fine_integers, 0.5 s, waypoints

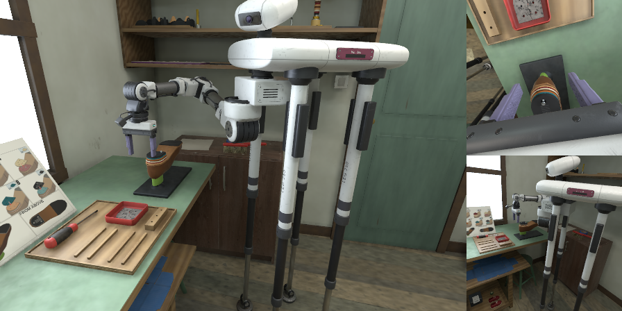R 598 -102 189, 1 0 -100, 88 -48 1, 79. Base. Camera 567 874 521, -30 -89 -35, -95 31 2
59811,-10234,18916,26964,16048,117,7913,0,0,0

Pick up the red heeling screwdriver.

73857,3168,16187,25728,15154,-3319,5613,7,-4,-2
